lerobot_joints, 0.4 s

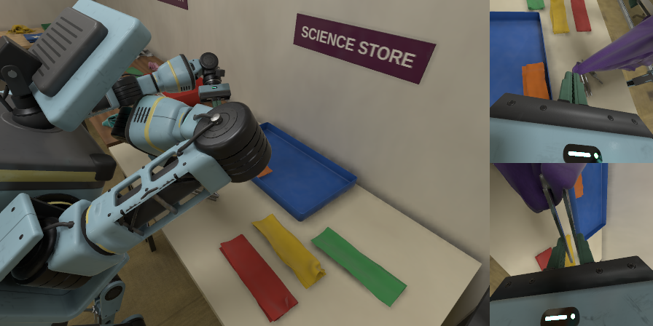R joints 152 25 -101 137 72 -92 25, 432 -90 247, 70 -8 -71, 71 -1 71, 22. L joints 118 9 -62 29 114 -103 -87, 641 79 229, -30 -68 -67, -91 41 -1, 2. Torso joints 367. Base. Camera 119 -638 714, 53 58 -62, 75 -66 2
{"right_j1.pos": 151.8, "right_j2.pos": 25.0, "right_j3.pos": -100.6, "right_j4.pos": 137.5, "right_j5.pos": 72.0, "right_j6.pos": -92.1, "right_j7.pos": 24.7, "right_grip.pos": 20, "left_j1.pos": 118.2, "left_j2.pos": 9.4, "left_j3.pos": -62.3, "left_j4.pos": 28.9, "left_j5.pos": 113.8, "left_j6.pos": -103.0, "left_j7.pos": -87.1, "left_grip.pos": 1, "t1.pos": 366.9, "forward.pos": 0.0, "left.pos": 0.0, "turn_left.pos": 0.0}

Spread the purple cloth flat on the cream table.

{"right_j1.pos": 151.8, "right_j2.pos": 25.3, "right_j3.pos": -100.4, "right_j4.pos": 137.9, "right_j5.pos": 71.8, "right_j6.pos": -91.7, "right_j7.pos": 24.4, "right_grip.pos": 12, "left_j1.pos": 114.0, "left_j2.pos": 12.4, "left_j3.pos": -65.0, "left_j4.pos": 35.1, "left_j5.pos": 115.5, "left_j6.pos": -99.2, "left_j7.pos": -87.5, "left_grip.pos": 0, "t1.pos": 366.8, "forward.pos": 0.0, "left.pos": 0.0, "turn_left.pos": 0.0}
